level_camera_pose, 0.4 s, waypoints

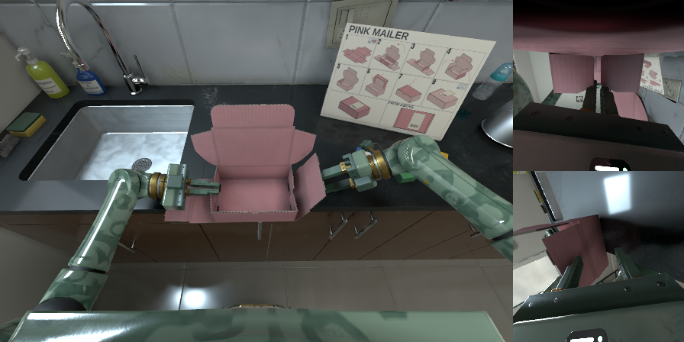R 175 479 304, -83 56 -1, 55 83 1, 60. L -111 487 293, 98 18 6, -2 -22 98, 9. Base. Head 0 54. Camera 1406, 0 81 58, 100 0 0
R544620326417556499555583501060 L472622323598518506498478598009 B500500500 E500500

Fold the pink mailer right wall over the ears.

R530617327416554499554584501066 L472625323598520507498476597013 E496499
